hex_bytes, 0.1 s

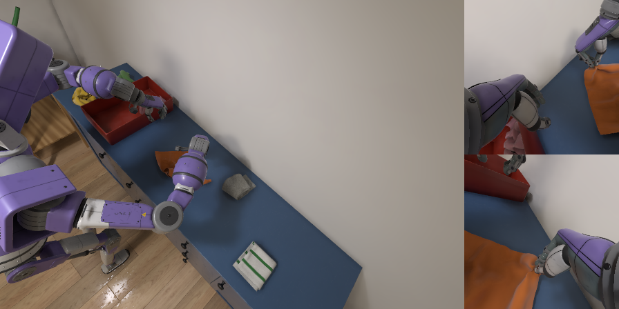R -15 933 598, 0 100 0, 8 0 100, 0, tips 16 38 125, 21 49 125, 4 47 126, -13 47 122. L -213 847 710, 0 100 0, -83 0 -55, 30, tips 15 -24 124, 21 -69 125, 4 -69 125, -12 -70 122. Base. Camera 1000, 14 83 53, 99 -16 0

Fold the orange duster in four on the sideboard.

800800800800800800FFF80080080080080080080080080080080080086F84187280080088FA607FE81C7FF8007D88018057DE8018007DA801800800800
